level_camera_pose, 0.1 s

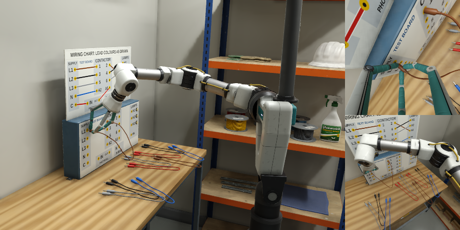R -335 451 1462, -53 82 21, 77 57 -29, 14, tips 0 -20 200, 10 3 197, -11 3 197. Base. Camera 1525, 1 24 97, 100 -5 0
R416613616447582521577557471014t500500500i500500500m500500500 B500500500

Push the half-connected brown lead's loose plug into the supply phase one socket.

R416613616447582521577557471000i485498494m516498494
